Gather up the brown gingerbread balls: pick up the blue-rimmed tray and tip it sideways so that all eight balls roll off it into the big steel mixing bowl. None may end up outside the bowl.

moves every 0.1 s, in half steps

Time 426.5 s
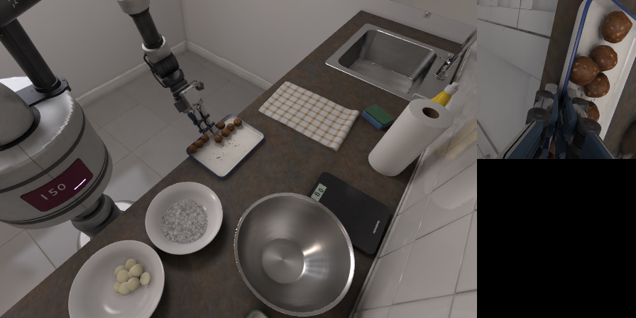C554 R482662398555571456556430455006e428539407

hold
R503496497497500497500
R505492494496502496500
R507488493494502492500
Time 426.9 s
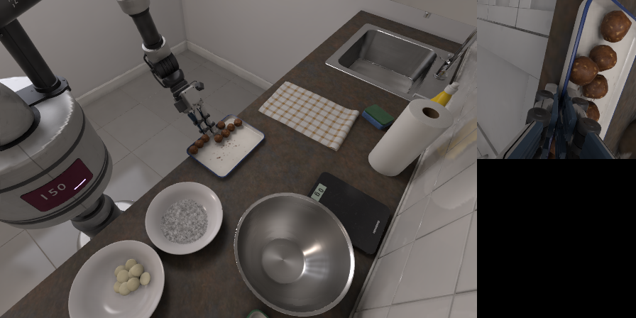C554 R482662397555570456555429456006e428539407

R508484494494500492500
R510482493
R511480491496500496500
hold
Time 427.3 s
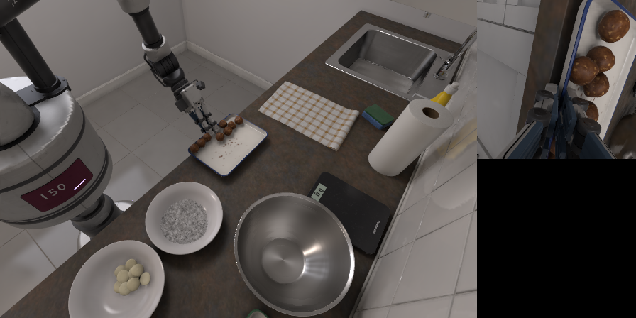C554 R484659396558567454553426458006e428538407

R503494497
R500498500497500497500
hold
hold
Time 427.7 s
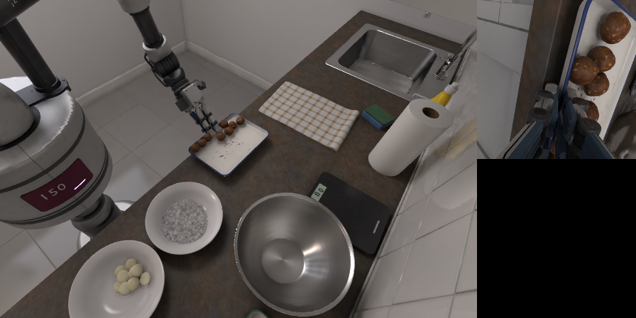C554 R485658395558566453552425459006e428538407

hold
R501484496
R503464491499502499500
R506440481
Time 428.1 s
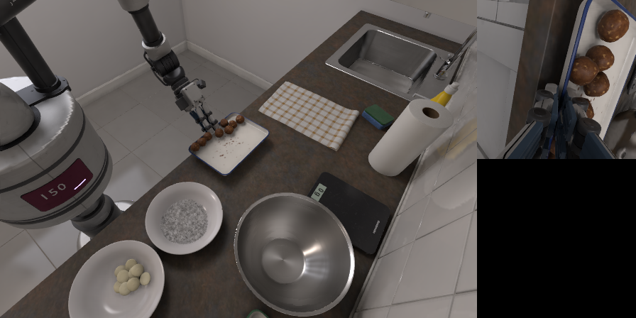C554 R485656394558566453552425459006e428536406

R509424473499504499500
R511412456499506499500
R513406442499506499500
R514410423499506499500
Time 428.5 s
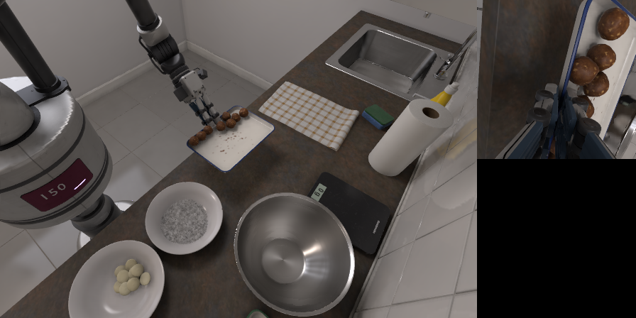C554 R487640387557566451551425457006e426522397

R514420412499506499500
R515434399499508499500
R515446393497506497500
R513460389497506497500
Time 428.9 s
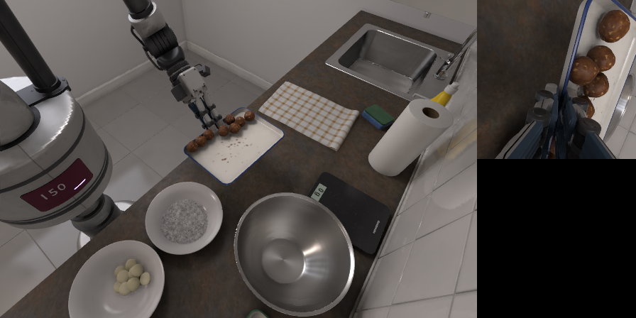C554 R490626368555567449549425455006e425509383

R511470385497506497500
R510482384499508499500
R510488381
R509494382499506499500
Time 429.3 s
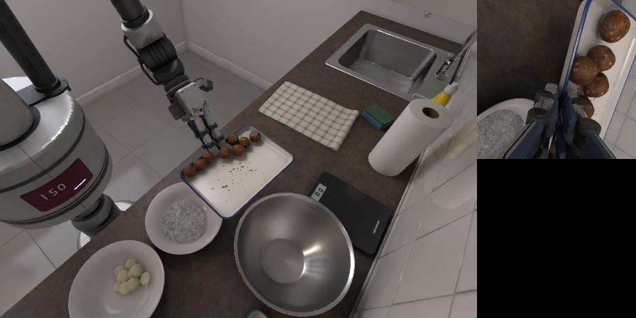C554 R492622345553566447547425453006e427505368

R507498381499506499500
R507502381497508497500
R506506382
R504508384499506499500
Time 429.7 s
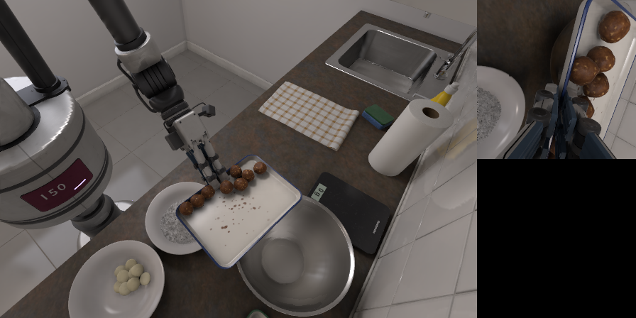C554 R494623322551566445545425452006e430504354

R504508384499506499500
R504510384499508499500
R503510391
R502508407497506497500
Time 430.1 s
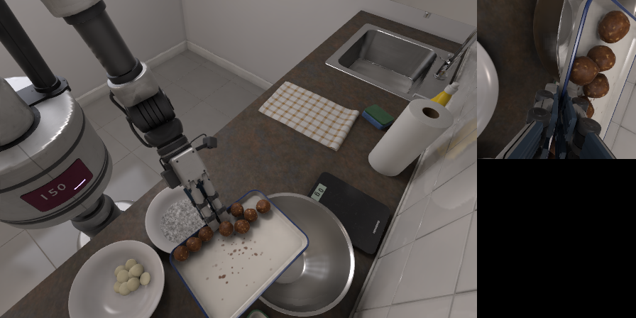C554 R495625299549566444543425450006e432507340

R502506425
R502504445497504497500
R501500460
R501498479
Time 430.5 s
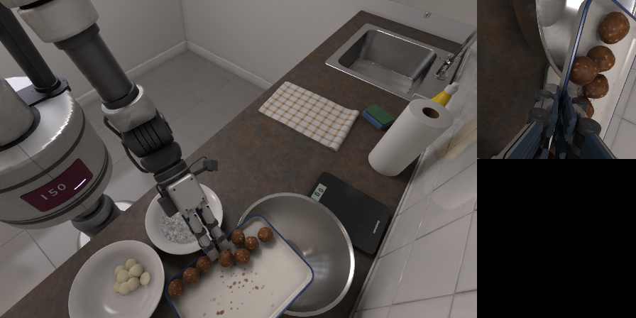C554 R495627287548566442542425449006e433509332

hold
hold
hold
hold
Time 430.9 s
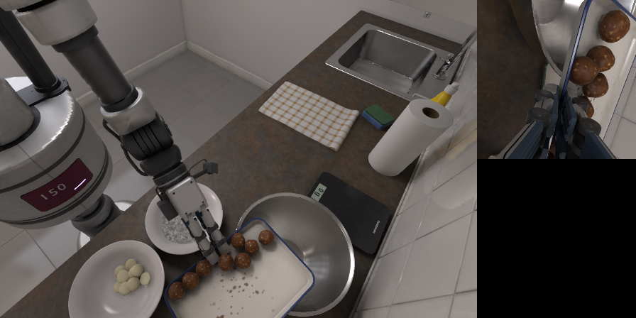C554 R495627286548565442542424449006e433509331

hold
hold
hold
hold
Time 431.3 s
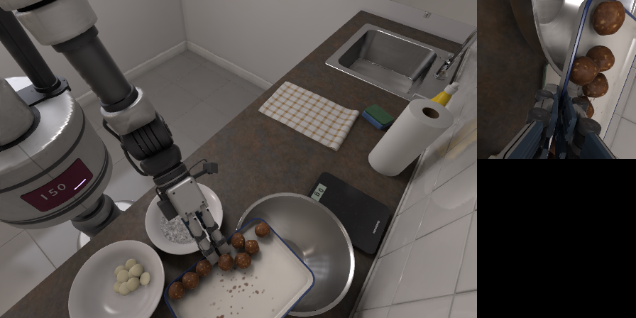C554 R495627286548565442542424449006e433509331

hold
hold
hold
R500492500495502506500
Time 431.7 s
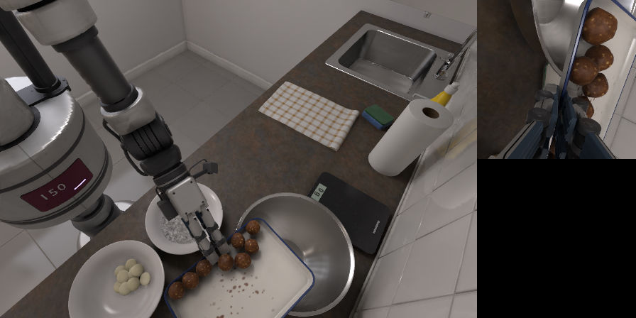C554 R495627286548565442542424449006e433509331

R499486501489502512500
R500480503485502516500
R500482506485500516500
R503480503486500515500
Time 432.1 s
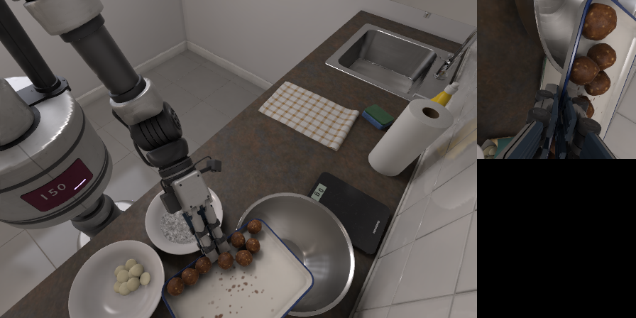C554 R495624286541565436549425455006e433508335

R503480503486500515500
R504478504486502515500
R504480507485502516500
R506478508484500518500
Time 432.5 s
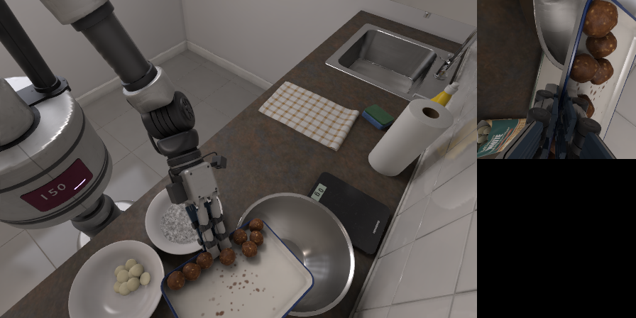C554 R496620287533564431556428460006e434508338

R507478507481500520500
R510474507480500525500
R513472509480502528500
R517468511481502532500
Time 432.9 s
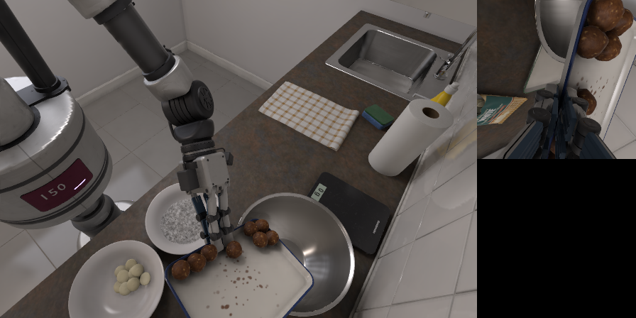C554 R497616288522560423568434468006e436510342

R519468512481500532500
R522468512481498535500
R524470512480498533500
R529472513483498533500
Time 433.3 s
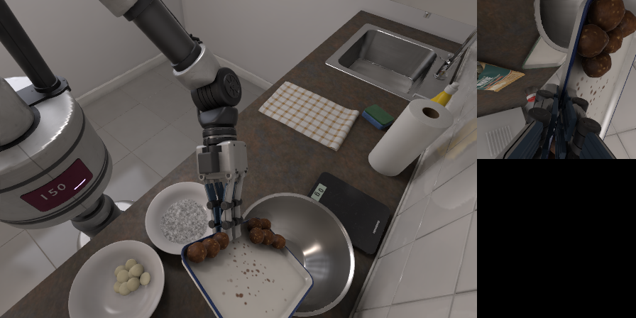C554 R501610291509554416582448475006e440515346

R529474510483498533500
R529476510486498533500
R529478507486496530500
R529480507488496527500
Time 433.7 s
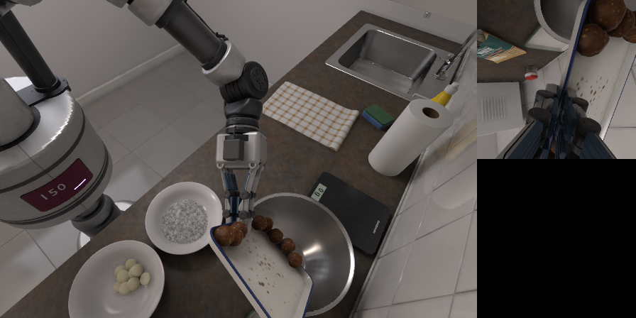C554 R507605293498547412592467480006e445523349

R530478506488496527500
R530478506491496527500
R533480506491494527500
R531482505491494527500
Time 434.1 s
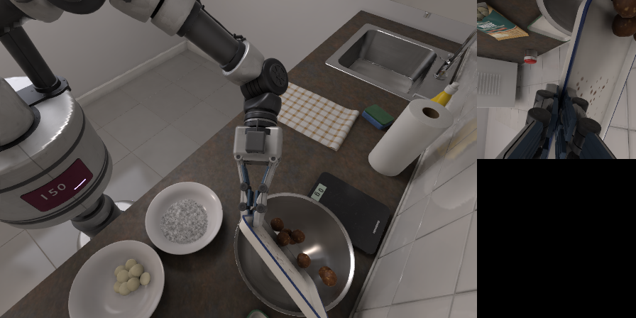C554 R513602294492541409597484484006e449530350

R528484505490494526500
R526488505491494522500
R520490505493496516500
R511494502
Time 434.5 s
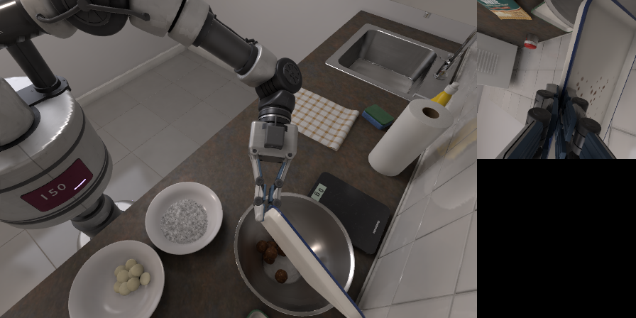C554 R518599295489535407599499488006e452538351

R504498501497498503500
hold
hold
hold
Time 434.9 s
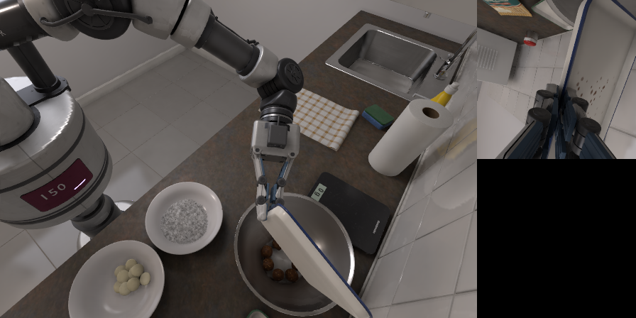C554 R519599295489534407599501489006e453539352

hold
hold
hold
hold
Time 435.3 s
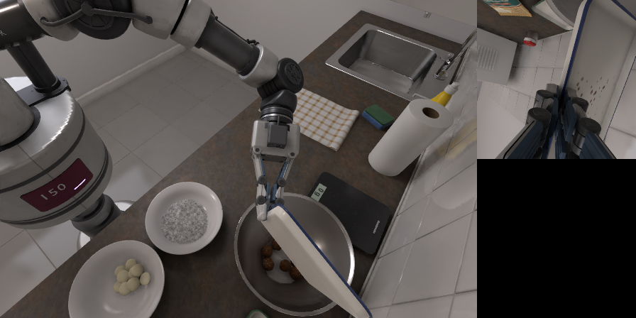C554 R519599295489534407599500489006e453539352

hold
hold
hold
hold
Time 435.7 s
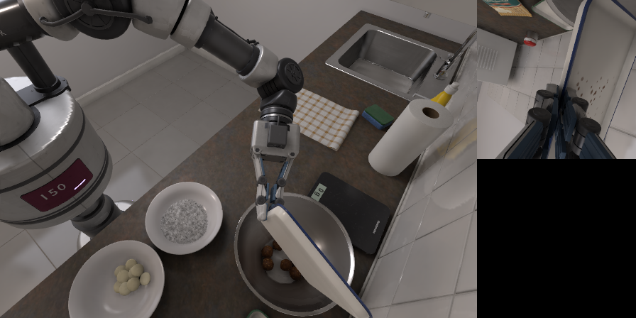C554 R519599295489534407599500489006e453539352

hold
hold
R498494514504494493500
R494490530511486485500
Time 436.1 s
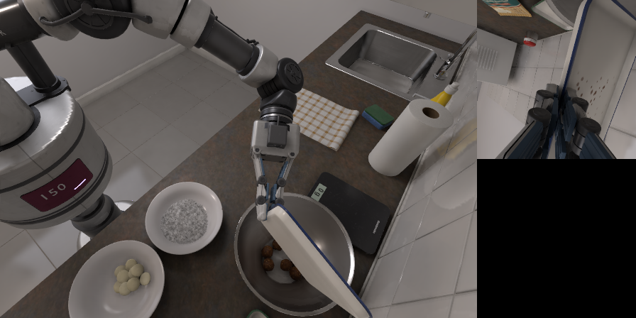C554 R519599295491535407599500490006e452538352

R490486546518478478500
R488490549522476477500
R488494549523474475500
R486496547520474475500
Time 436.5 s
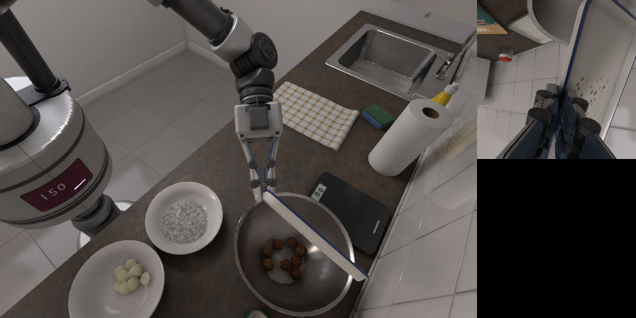C554 R517597304512547412599485505006e443519355

R483500550520474475500
R481504550522474477500
R481512553523472478500
R478516553523472478500
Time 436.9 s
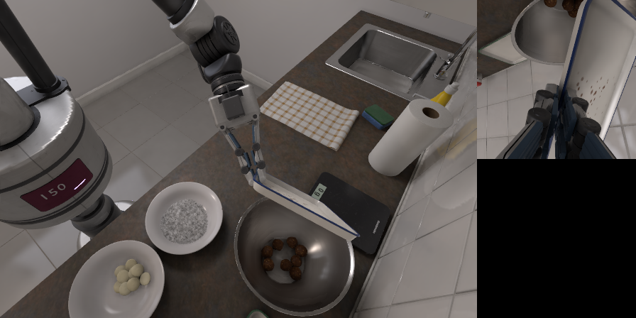C554 R513598314536555425592467520006e432506355

R475524559523470481500
R474532560525470485500
R473542565525470488500
R471550566527470489500
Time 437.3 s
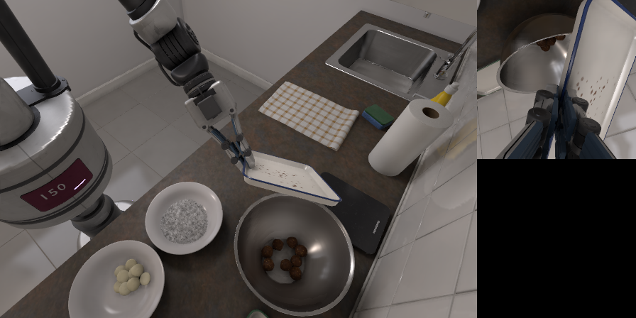C554 R508604326556561444583453532006e424499355

R471558569528468493500
R471566569528468496500
R474570569527468500500
R478574570528468502500
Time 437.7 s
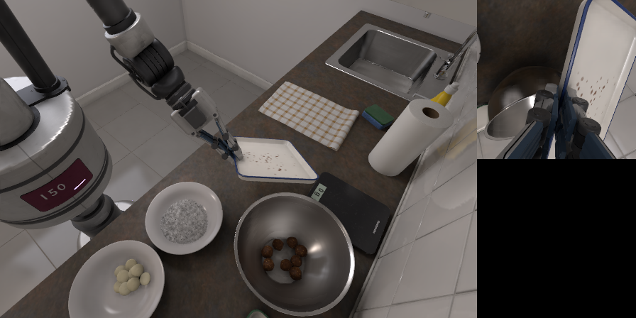C554 R502617340567568469574445539006e424499355

R483574569530468503500
R485576566531470505500
R488574563531470507500
R489572561531472507500
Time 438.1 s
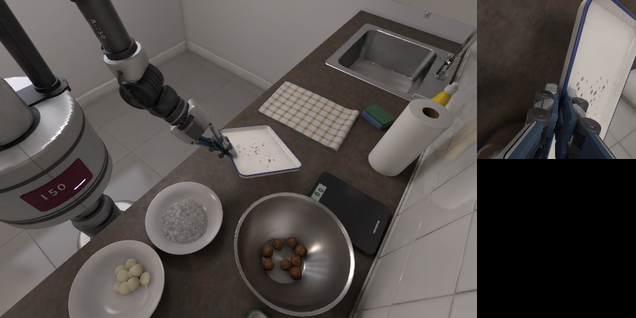C554 R499632353567574498568440542006e432505352

R489572558531472507500
R488574554531474507500
R489574544529476507500
R491572536524480506500
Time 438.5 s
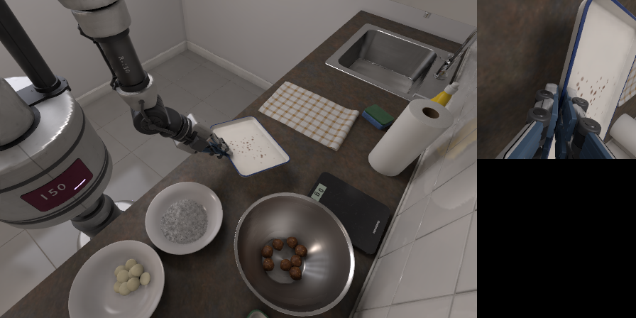C554 R496646364560576525564436541006e441517348

R495566523517486505500
R501558514510492501500
R503546506
R501532501
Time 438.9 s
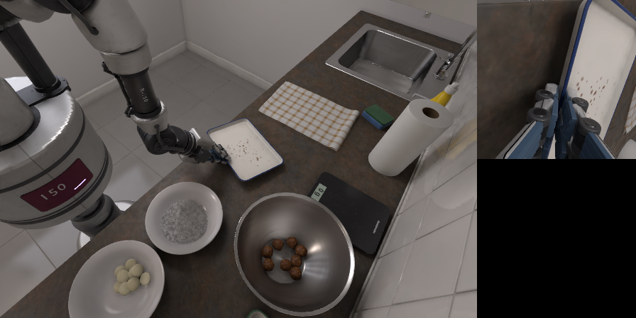C554 R495658367556575535563434541006e448528345

R501516499501500499500
hold
hold
R500500500
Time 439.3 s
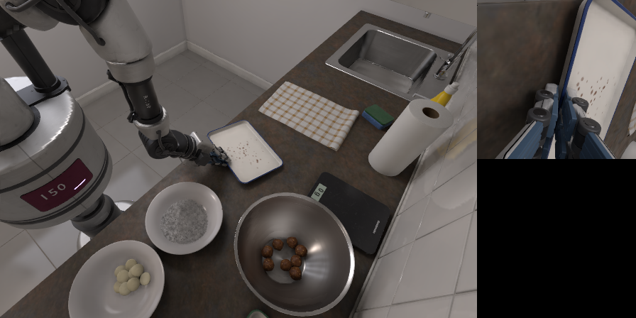C554 R495660367556575535563434540006e449530345

hold
R500500500500500500510
R500498500
R500494500
hold
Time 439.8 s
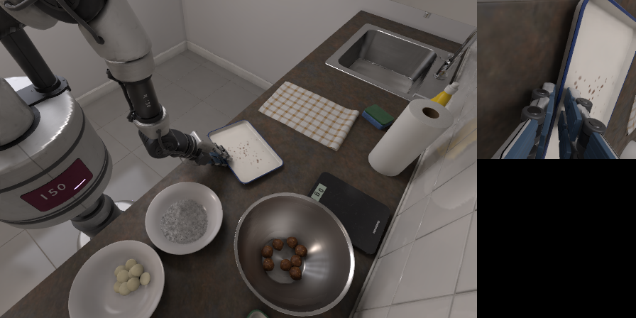C554 R495659367556575535563434540015e449530345

R494492497
R491486495499500501500
R484472491499500501534
R478456485499500504500
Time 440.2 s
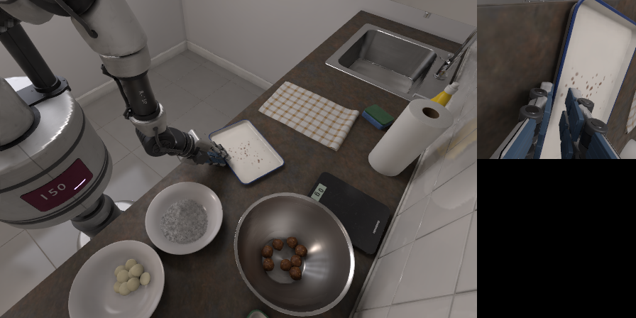C554 R493657366556575535564434540016e447527344

R468438481497500506500
R462418476496500507500
R461412474495500509500
R465416476496500507500
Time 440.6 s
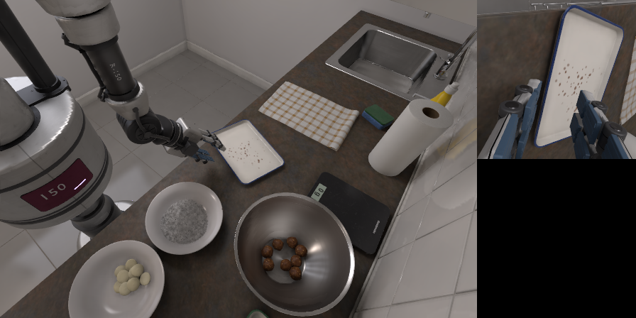C554 R486642362552579533566438542046e437511342

R472434483496500504500
R481454488496500504500
R490472493
hold
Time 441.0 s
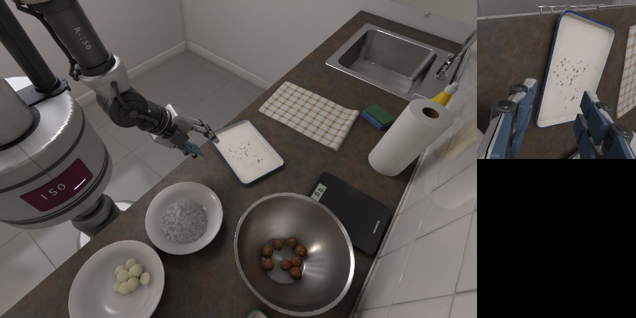C554 R482632359550581531568441543050e427501342

R499498499
hold
hold
hold
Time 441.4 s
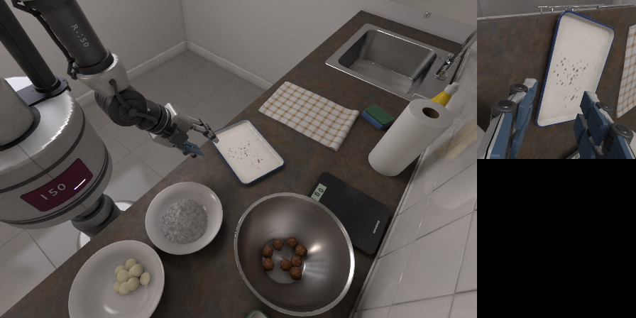C554 R482632359550581531568441543050e427501342

hold
hold
hold
hold
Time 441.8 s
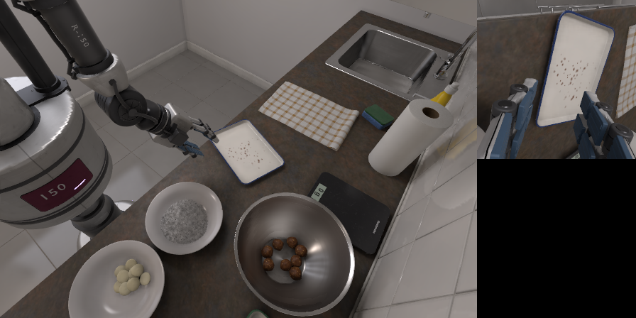C554 R482632359550581531568441543050e427501342

hold
hold
hold
hold
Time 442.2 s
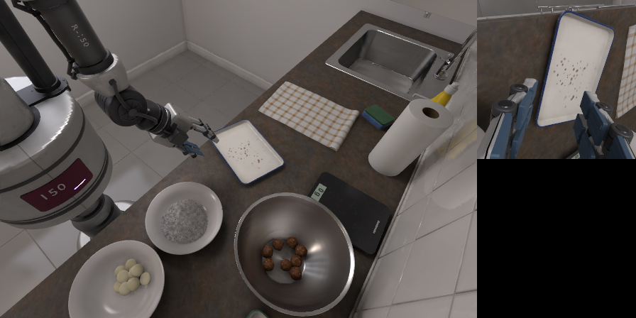C554 R482632359550581531568441543050e427501342

done
